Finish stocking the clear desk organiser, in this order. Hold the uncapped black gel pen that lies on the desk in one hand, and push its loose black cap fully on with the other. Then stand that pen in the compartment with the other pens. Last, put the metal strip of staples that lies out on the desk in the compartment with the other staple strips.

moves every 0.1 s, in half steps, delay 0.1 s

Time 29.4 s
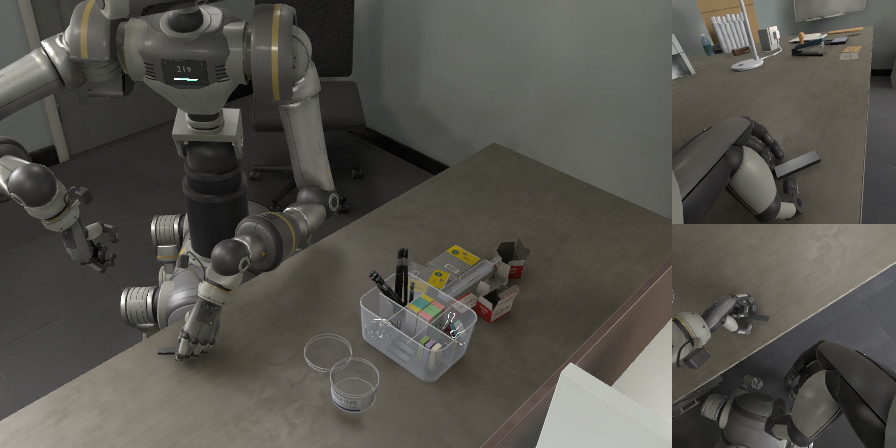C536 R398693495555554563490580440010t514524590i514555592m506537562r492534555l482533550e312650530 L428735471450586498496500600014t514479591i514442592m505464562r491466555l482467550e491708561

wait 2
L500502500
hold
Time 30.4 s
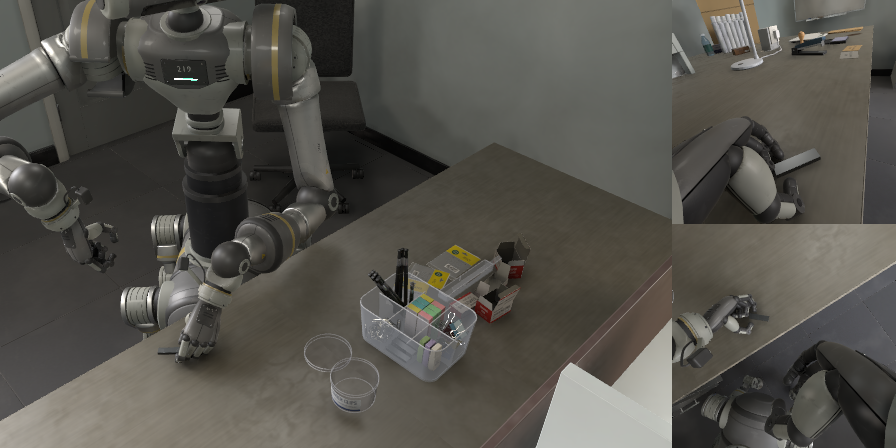C536 R398693496555554563490580440010t514524590i514555592m506537562r492534555l482533550e312650530 L428736471450586498496500600014t514479591i514442592m505464562r491466555l482467550e491708562

Li501505500
Li501505500
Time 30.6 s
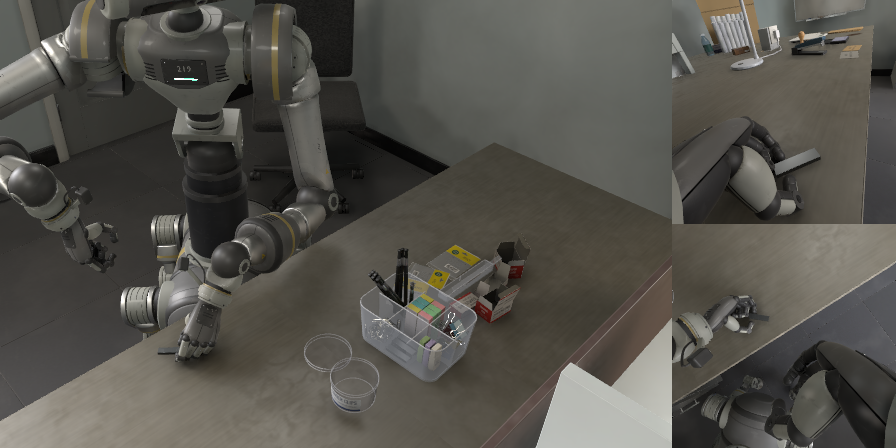C536 R398693496555554563490580440010t514524590i514555592m506537562r492534555l482533550e312650530 L428736471450586498496500600009t515476591i515445592m505464562r491466555l482467550e491708562

Li500505500
L500504500t499498500i500505500
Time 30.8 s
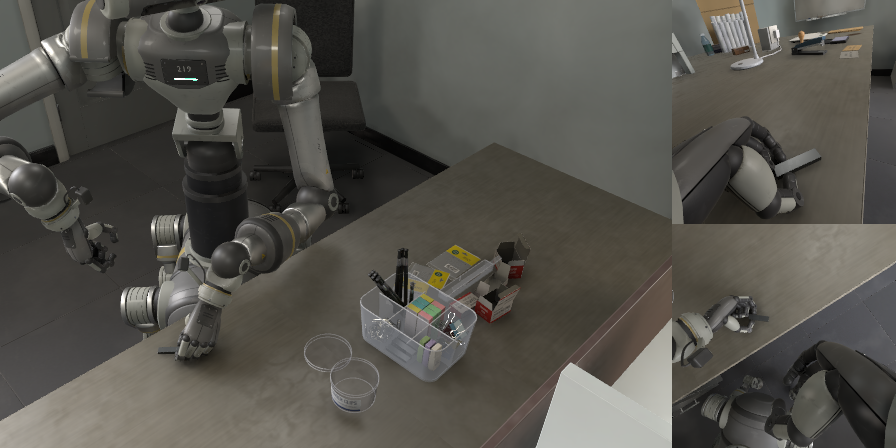C536 R398693496555554563490580440010t514524590i514555592m506537562r492534555l482533550e312650530 L428736471450586498496500600006t515475591i515448592m505464562r491466555l482467550e491708562

Lt499497500i500505500
Lt499500500i500501500
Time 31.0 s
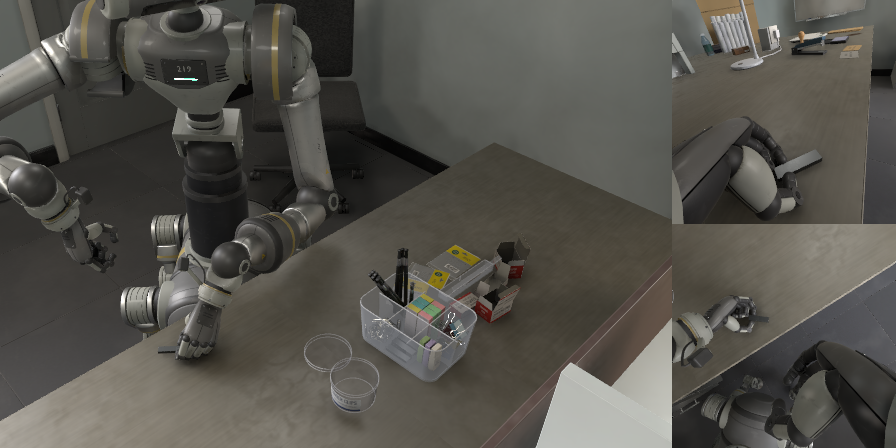C536 R398693496555554563490580440010t514524590i514555592m506537562r492534555l482533550e312650530 L428736471449586498496500600004t515474591i515451592m505464562r491466555l482467550e491708562

Lt499499499i500502499m500500499r500500499
Lt500496498i501504497m500500498r500500497l501500498
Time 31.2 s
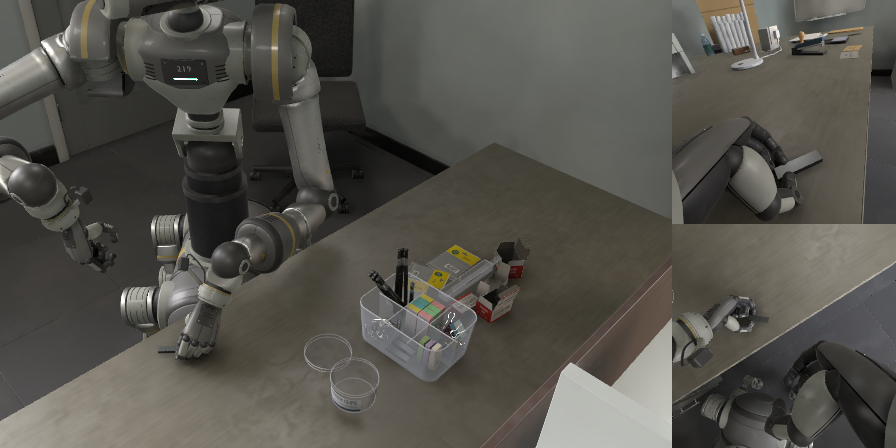C536 R398693496555554563490580440010t514524590i514555592m506537562r492534555l482533550e312650530 L428736471449586498496500600004t515474591i515451592m505464562r491466555l482467550e491708562

Lt500495498i501505497m500500497
Lt500494498i501506498m500500497l501500498
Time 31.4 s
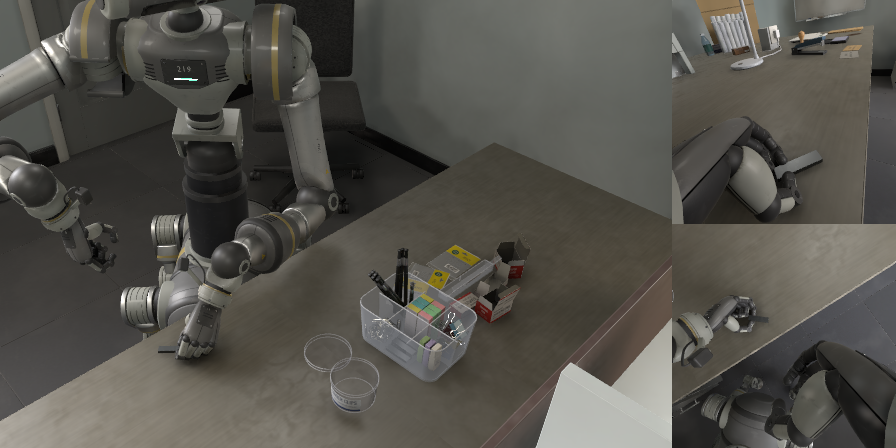C536 R398693496555554563490580440010t514524590i514555592m506537562r492534555l482533550e312650530 L428736471450586498496500600003t515473590i515452591m505464561r491466554l482467549e491708562

Lm500500497r500500498l501500498
Lm500500497r500500498
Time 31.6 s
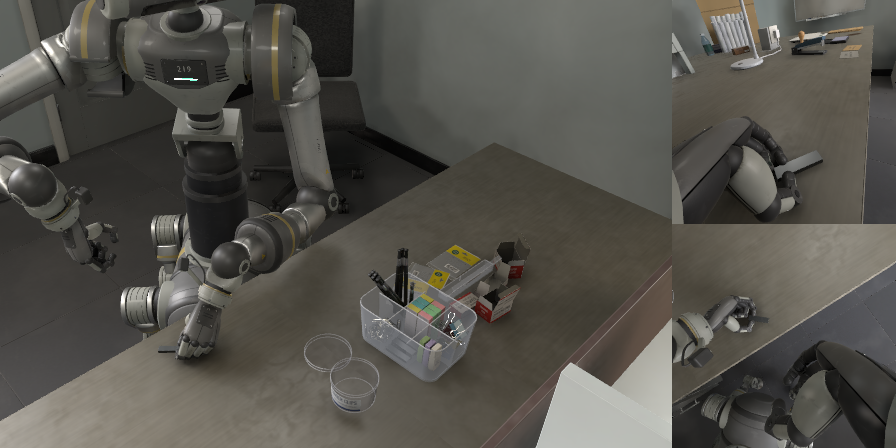C536 R398693496555554563490580440010t514524590i514555592m506537562r492534555l482533550e312650530 L428736471450586498496500600003t515473590i515452591m505464559r492466553l483467548e491708562

Lr500500498l500500498
Lm500500497r500500498l500500498
hold
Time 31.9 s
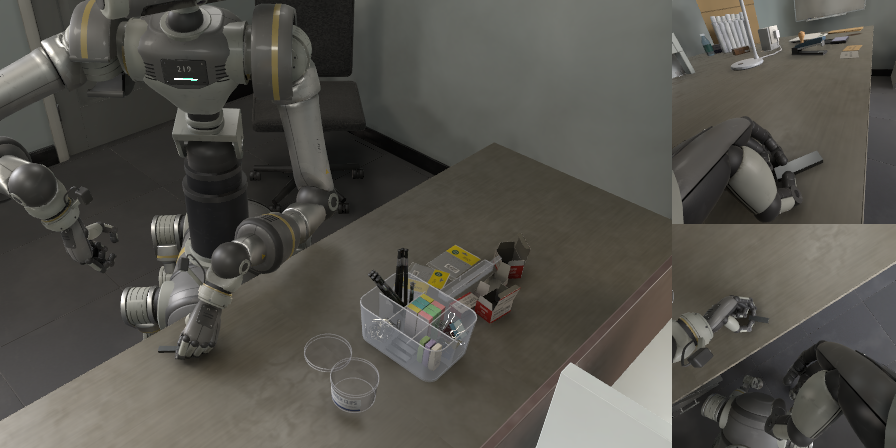C536 R398693496555554563490580440010t514524590i514555592m506537562r492534555l482533550e312650530 L428736471450586498496500600003t515473590i515452592m505464556r492466550l482467546e491708562

Lm500500498r500500498l500499498
hold
L500496500m500499499r500499498
L500490500
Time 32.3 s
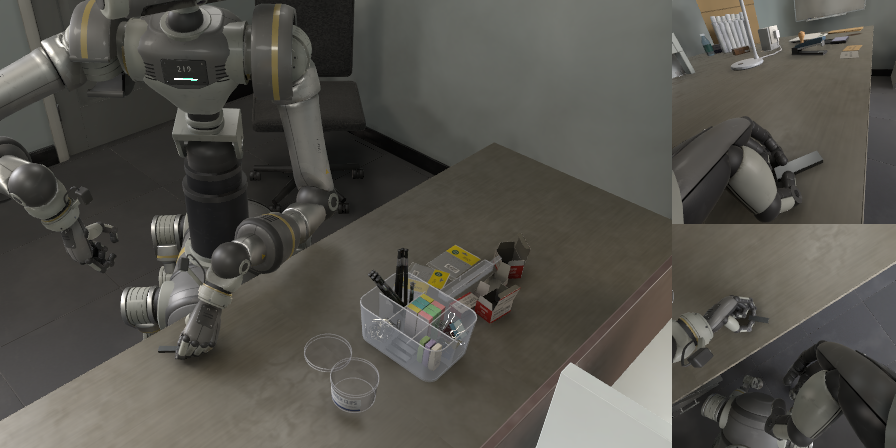C536 R398693496555554563490580440010t514524590i514555592m506537562r492534555l482533550e312650530 L428736471450586498496500600002t515473590i515452592m505464554r492466549l482466544e491708562

L500480500t500495498m500499499l500499499
L500472500t501497499i501503498r500499500
